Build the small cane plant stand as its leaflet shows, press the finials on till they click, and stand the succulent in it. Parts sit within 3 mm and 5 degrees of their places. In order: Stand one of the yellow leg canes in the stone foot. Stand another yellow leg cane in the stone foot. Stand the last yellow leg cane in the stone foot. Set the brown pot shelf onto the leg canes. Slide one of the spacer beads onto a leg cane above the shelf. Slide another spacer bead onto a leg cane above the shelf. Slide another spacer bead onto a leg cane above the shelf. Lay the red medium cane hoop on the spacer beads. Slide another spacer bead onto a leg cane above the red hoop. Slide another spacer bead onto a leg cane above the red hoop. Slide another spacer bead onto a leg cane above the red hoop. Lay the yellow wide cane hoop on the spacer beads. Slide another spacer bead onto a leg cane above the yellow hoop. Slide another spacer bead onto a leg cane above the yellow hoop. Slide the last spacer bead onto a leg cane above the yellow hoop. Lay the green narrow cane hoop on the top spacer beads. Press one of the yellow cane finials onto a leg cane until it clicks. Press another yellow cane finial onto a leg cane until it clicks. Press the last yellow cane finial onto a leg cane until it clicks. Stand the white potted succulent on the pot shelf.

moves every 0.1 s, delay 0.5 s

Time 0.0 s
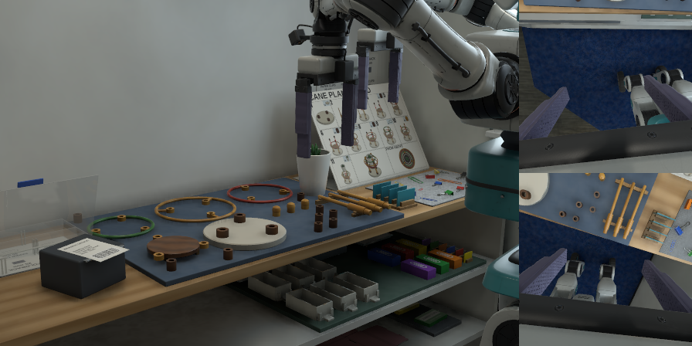C513 R570558670500600500566500575128e637502702 L531566581500600500566500575128e540494506

hold
B505500497
B517500490
B533499481
B546499474
L498501503 B551499471
B549499472
B540499477
B526499485
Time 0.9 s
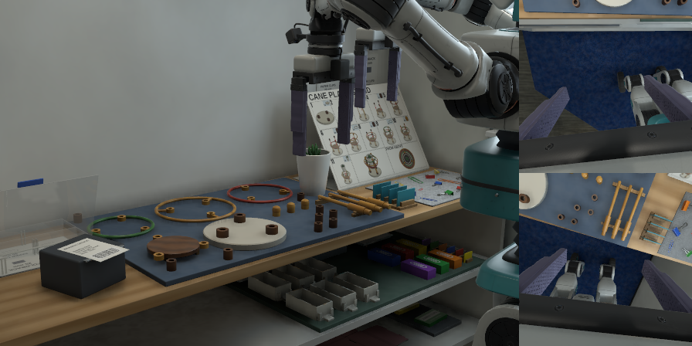C513 R569558674500600500568500574128e637502704 L528566586500600501568500574128e537494510

hold
L502499497
hold
hold
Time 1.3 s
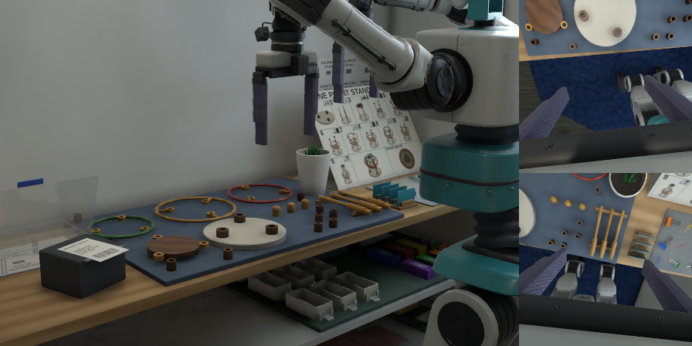C513 R560558696500600500574500568128e631502718 L512566611500600500574500568128e515494533

hold
hold
hold
hold
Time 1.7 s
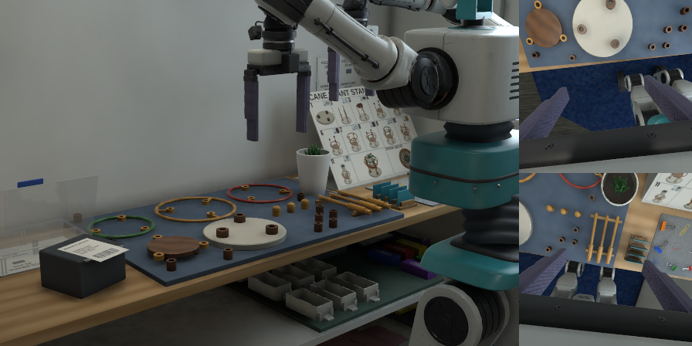C513 R560558699500600500575500566128e630502723 L510566616500600500575500566128e509494541

L499500500
L498500498501498500500
L496500496502496499500
L495501494502495498500e501509490
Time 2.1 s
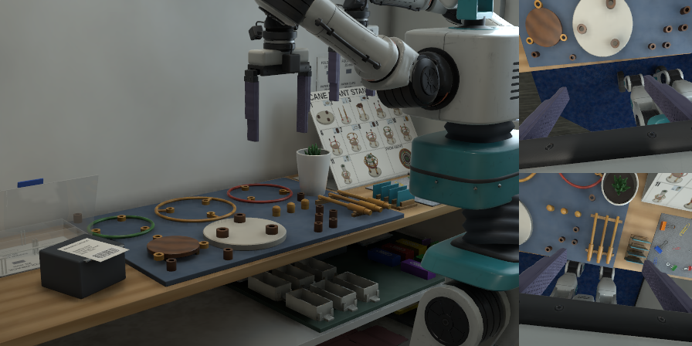C513 R560558700500600500575500566128e630502723 L510566616500600500575500566128e510494541

L493502494503493498500e502511488
L493503493503492498500e501515487
L492504492504491497500e501519485
L493506492504490495500e501523484
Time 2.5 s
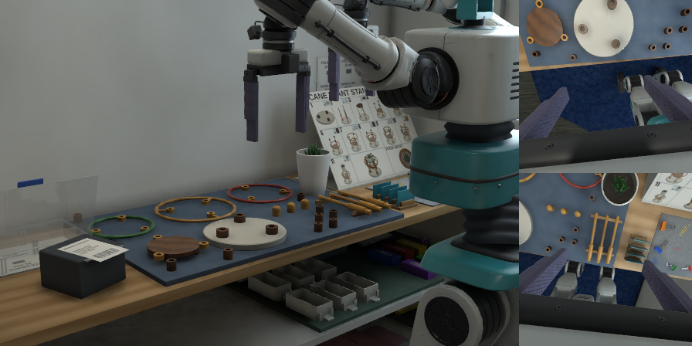C513 R559558700500600500575500566128e630502723 L509566615500600501573499568128e509495540

L495508494504491494500e499527486
L497511497504491494500e497531488
L499513499505492493500e496535491
L502514503505493492500e495536494
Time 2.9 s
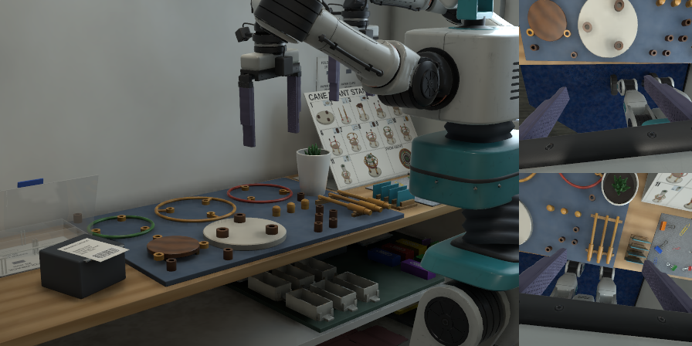C513 R559558700500600500575500566128e630502723 L506567612504600506565493575128e510500534

L505515508504495492500e492536501
L509516512503497492500e488536508
Re500500500 L511516517502499492500e487538514
L514514521502502492500e485537519
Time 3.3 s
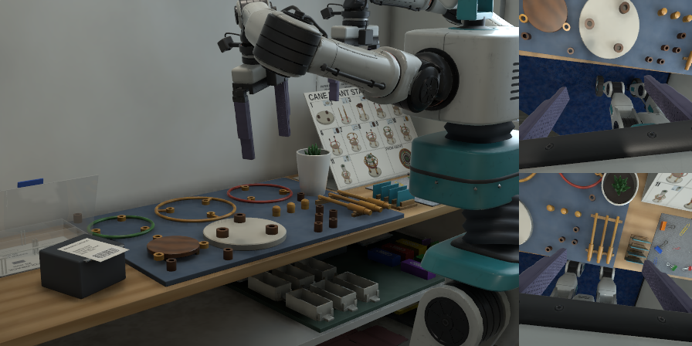C513 R559558700500600500575500566128e630502723 L504571610512598514553482583128e509513528

L516512525501504494500e483531527
L518511526499505495500e483526530
L519508527499507497500e483519536
L519507526498508499500e484514538
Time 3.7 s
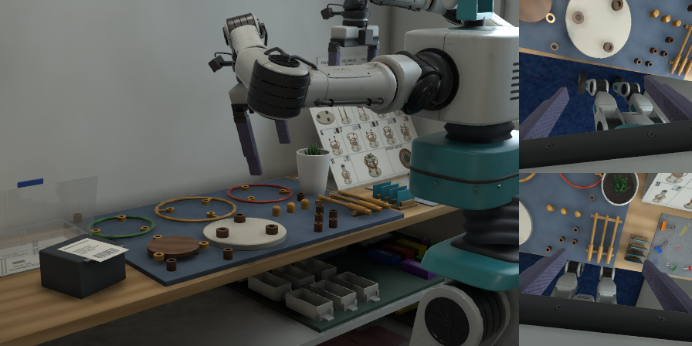C513 R559558700500600500575500566128e630502723 L507578615523595521544470585128e506529528

L519505525497509501500e485509539
L517503523496509503500e486500541
L515502520495509505500e488495541
L513501518495509507500e490492539
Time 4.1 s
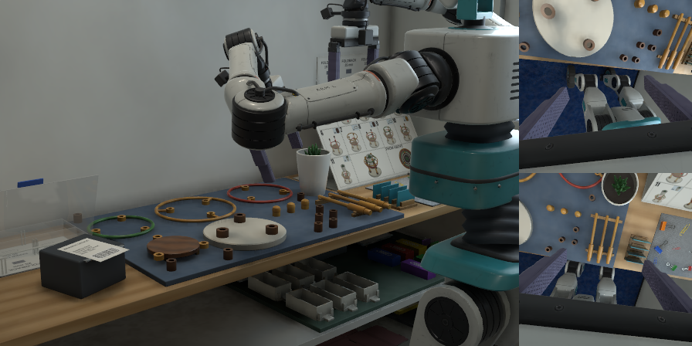C513 R559558700500600500575500566128e630502723 L515583625533592519547466582128e499543539

L510500515496508508500e493488535
L507499513496507509500e495486532
L505499510496506509500e497485530
L503499509496505508500e498486525
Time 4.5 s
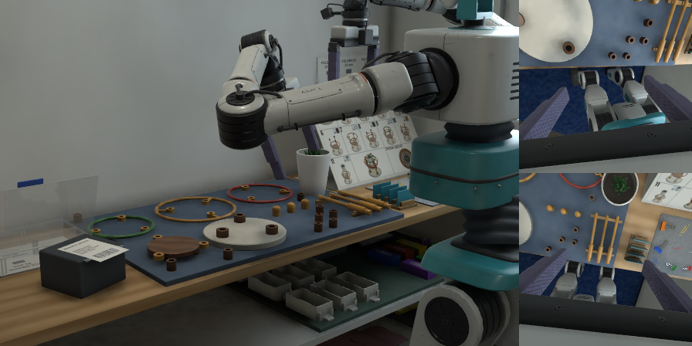C513 R559558700500600500575500566128e630502723 L523585636533594509558473576128e492547557

L502498507497504507500e500486522
L500498505498503507500e500487515
L500499503498502505500e501490513
L500499502499502503500
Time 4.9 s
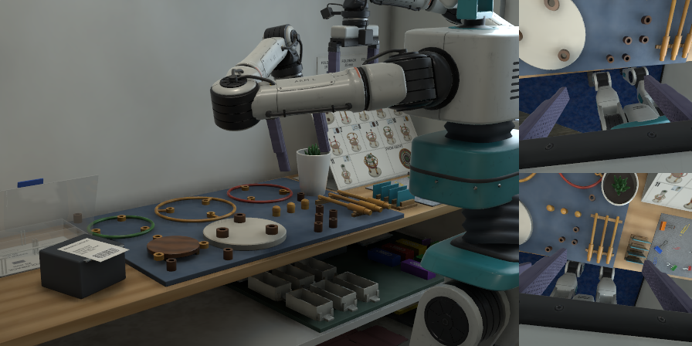C513 R559558700500600500575500566128e630502723 L527585642520598498570487570128e489542574

L499499501500501502500
L500500500
hold
hold
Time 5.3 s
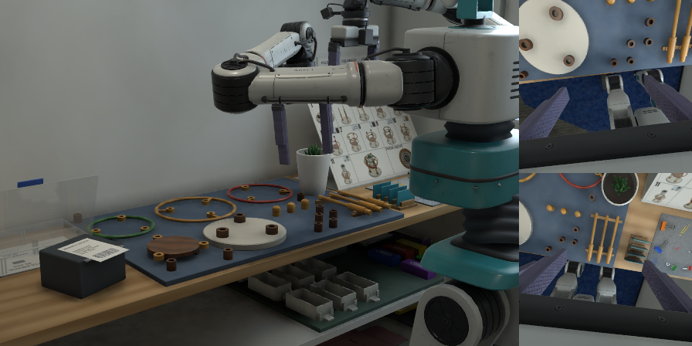C513 R559558700500600500575500566128e630502723 L527584645509599493575498566128e489536584

R505500505 L503504506499500499460e500494506
R512500511 L507509512497500498460e501493515
R522500521 L513515521495501496460e504500527
R530500528 L519522529494501494500
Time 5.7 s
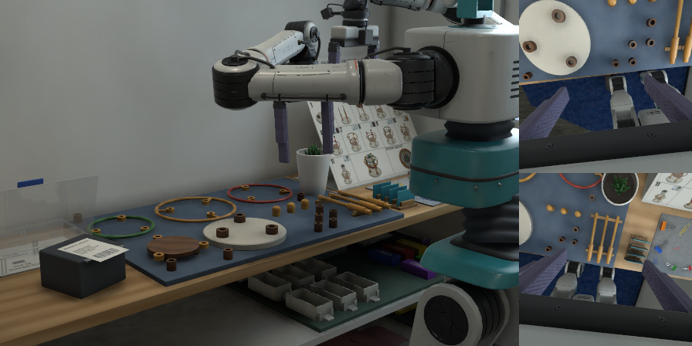C513 R559558700500600500575500566128e630502723 L527584645507599492576500566128e489535586

R535500532 L522526533493501494500
R537500533 L522527535493501494500
R536500533 L522527536494501494460
R533500530e534506504 L522527536494502494460
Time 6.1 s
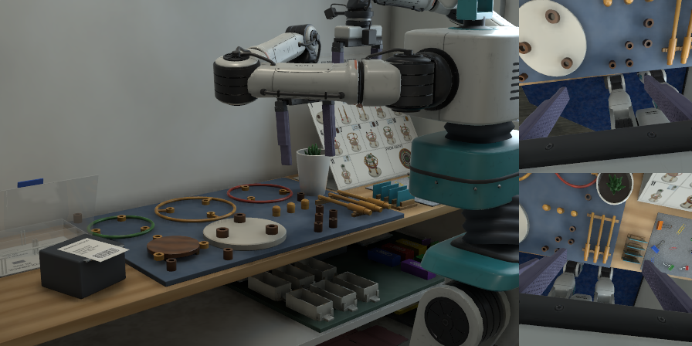C513 R563558703500600500575500566128e633502724 L529587649509599489576501565128e489533589

R525500522e525502501 L522527535494502494460
R515500514 L522527535494501494474
R507500507 L521526535494501494500
L520524532494501494500
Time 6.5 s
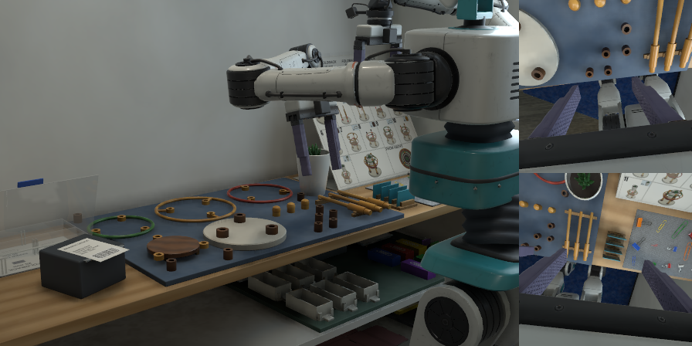C513 R579558717499600500575501566128e649506729 L539598663518596477577501564078e495538608

L515518524496500496500
L509511515498500498500
L504505507
hold
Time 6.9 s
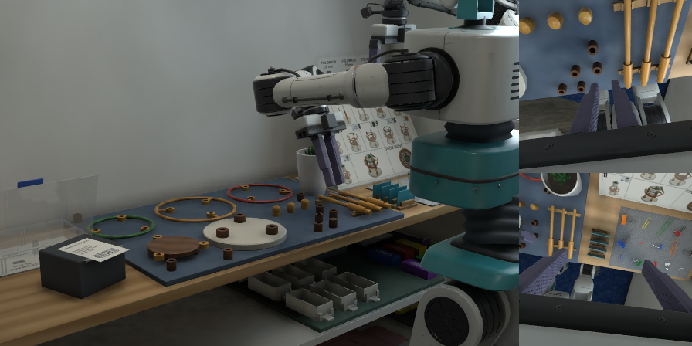C513 R588558725500600500575500566128e661508730 L549610678526590466578501562022e508545627

hold
hold
L499506501
L499513501
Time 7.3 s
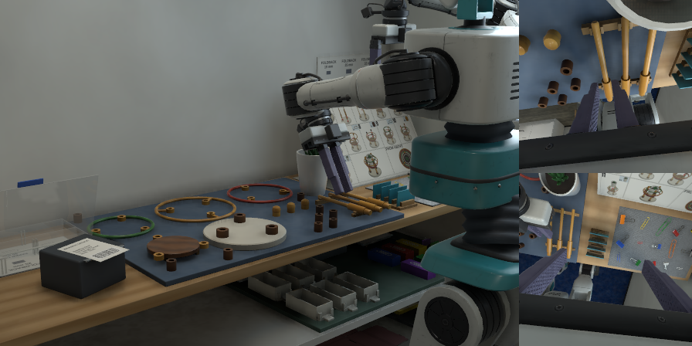C513 R589558725500600500575500566128e662508730 L555616687531586459579501561022e524549640

L499516500
L499516500
L500514499
L500510500500499500500
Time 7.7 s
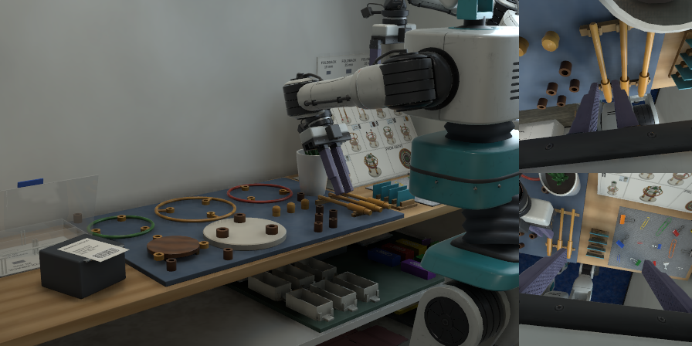C513 R589558725500600500575500566128e661508730 L555617688531586460579500561022e525549640

L500505500
L500502500
hold
L500500500500500500478
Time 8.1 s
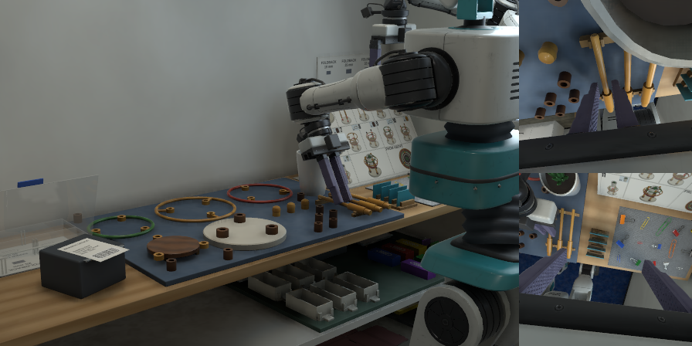C513 R589558725500600500575500566128e661508730 L555624688531586460579500561022e527552641

hold
hold
hold
L500499500
L500493500
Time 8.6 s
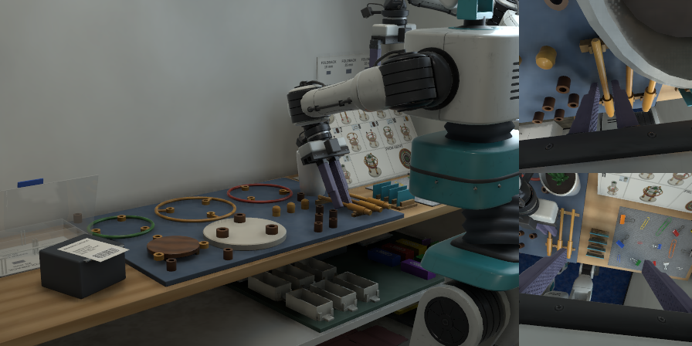C513 R589558725500600500575500566128e661508730 L555626687531586460578500562022e527554641

L499487500501500500500
L495485498502499503500
L490486496504498506500
L483486492507497510500
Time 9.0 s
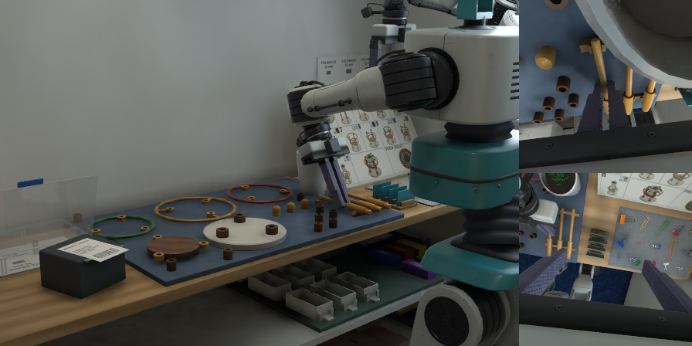C513 R589558725500600500575500566128e661508730 L555626687531586460578500562009e527554641

L477486489509496513500
L474486486509495513500
L473486485509495513500
L470487485509495514500
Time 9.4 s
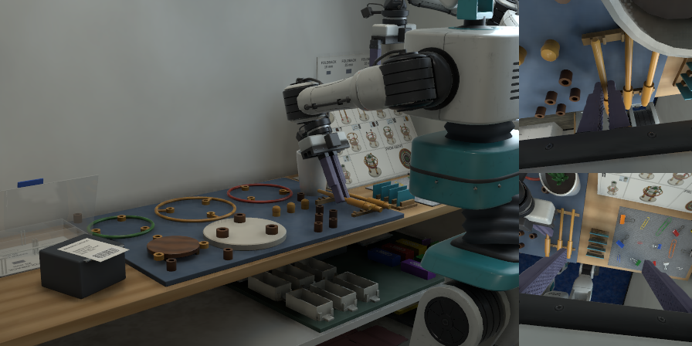C513 R589558725500600500575500566128e662508730 L554621687530588462578501562009e524551639

L469487484509495514500
L469488484509495514500
L470489485509495515500
L474491487509495515500
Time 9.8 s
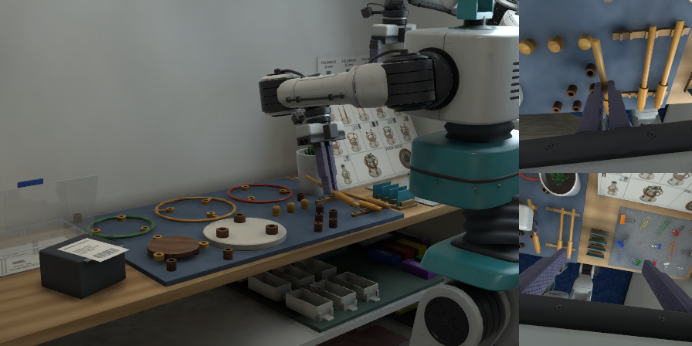C513 R589558725500600500575500566128e662508730 L544615683515596476574506568009e510545629

L477493489509495515500
L478493490509495515500
L478493490509495514500
L477493490509495514500
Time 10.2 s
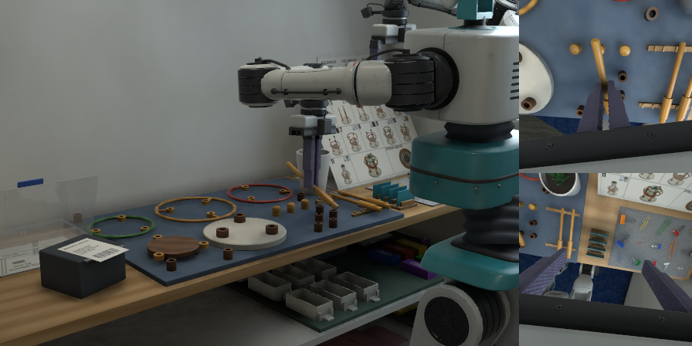C513 R589558725500600500575500566128e662508730 L531609676495600491566510574009e499539616

L477492489509495515500
L477492488510495515500
L476492488510496514500
L475492487509495514500
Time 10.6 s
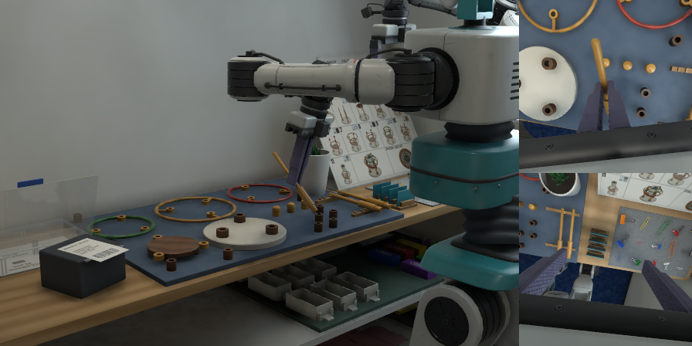C513 R589558725500600500575500566128e662508730 L520606671473596505558512581009e495535607

L475492487509495515500
L476492487510495515500
L476492486510495515500e498495492
L476492486509495514500e498490494
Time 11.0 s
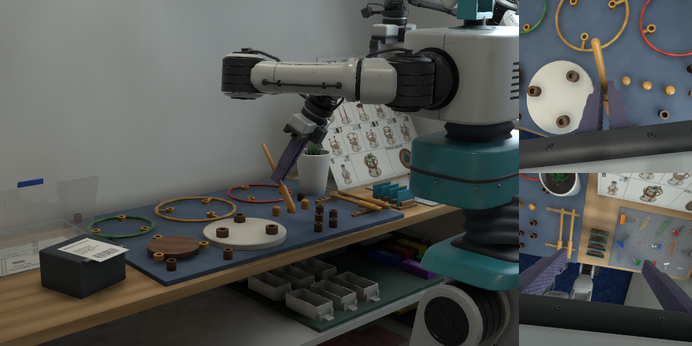C513 R589558725500600500575500566128e662508730 L510602667452586517549510587009e492533600

L477491487509495513500e499490496
L483493489507496510500e500493499
L489496493504498506500e501494501
L495498497501499503500
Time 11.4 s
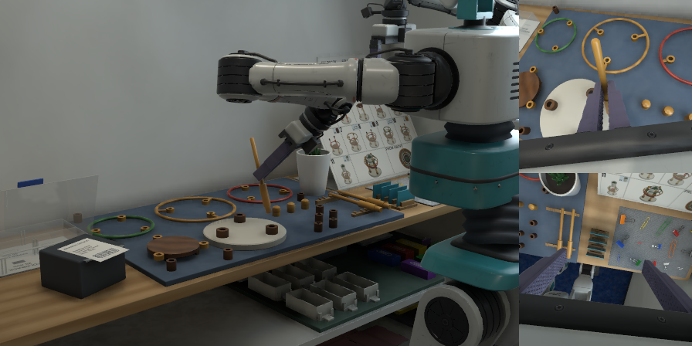C513 R589558725500600500575500566128e662508730 L499599661434570525541506591009e490534594

hold
L500501500
hold
L500500500501500500500
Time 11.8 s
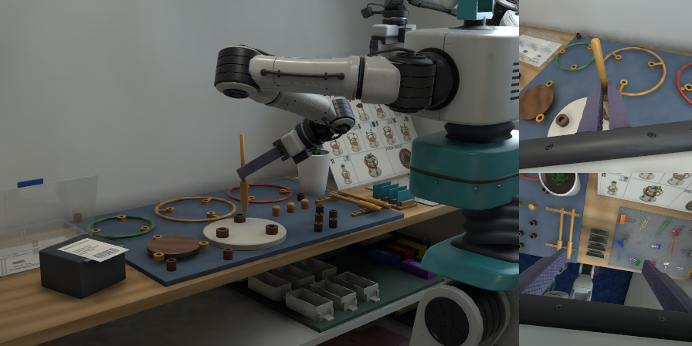C513 R589558725500600500575500566128e662508730 L489596656420553529534500594009e490530592

L500503499
L499507499
L499508500
L500507500
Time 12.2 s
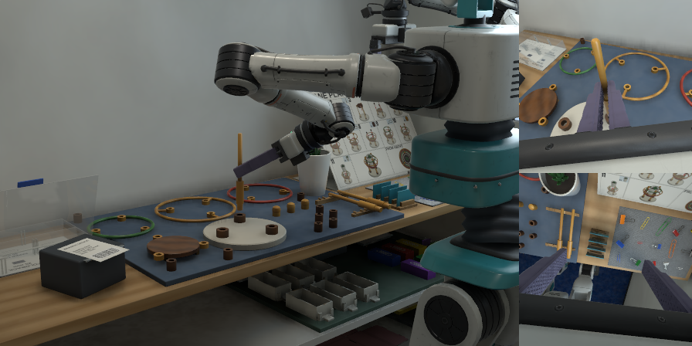C513 R589558725500600500575500566128e662508730 L488595655419551528533500594009e490529593

L500507500
L500506500
hold
hold
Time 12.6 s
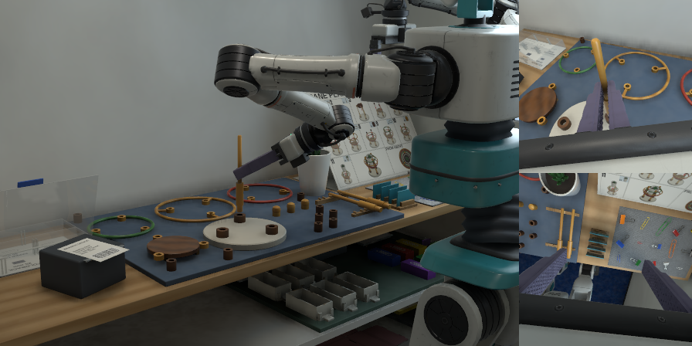C513 R589558725500600500575500566128e662508730 L488597655419550529533500594009e490530593

hold
hold
hold
L500502500
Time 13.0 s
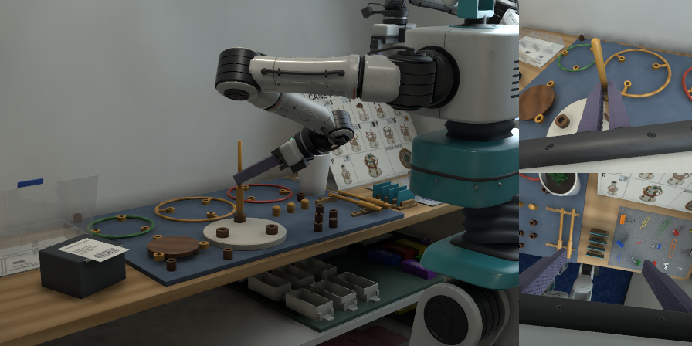C513 R589558725500600500575500566128e662508730 L488599655419550529533500594009e490532593

L500504500
L500506500
L500505500500500500514
L500503500
hold
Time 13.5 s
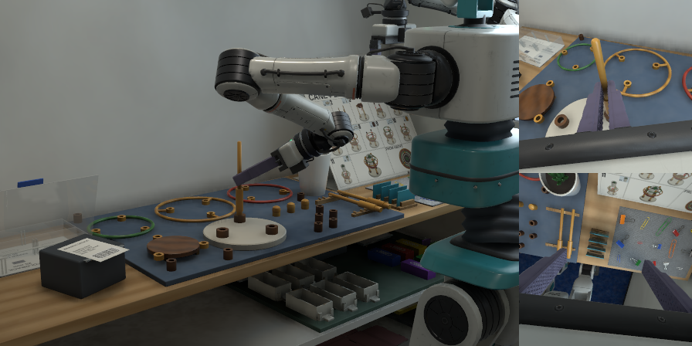C513 R589558725500600500575500566128e662508730 L488600655419550529533500594009e490532593

hold
L501500500
L506496498
L512493497500500500505
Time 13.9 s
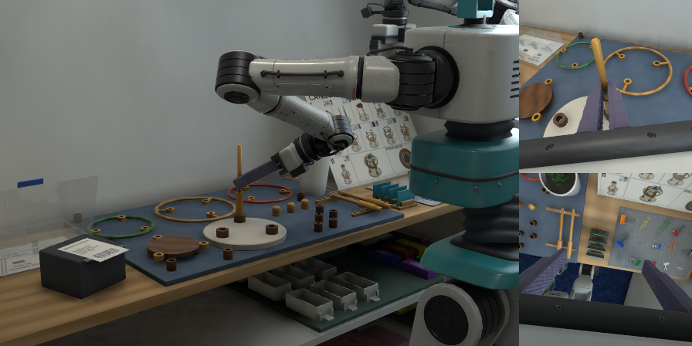C513 R589558725500600500575500566128e662508730 L488602655419550529533500594010e490533594

Re500500499 L516492499500500499500e503493513
L518493503498500498500e505489519
L518496507495502494500e504488512
L517499511493503489500e501487502
L519501515491504487500e501487503
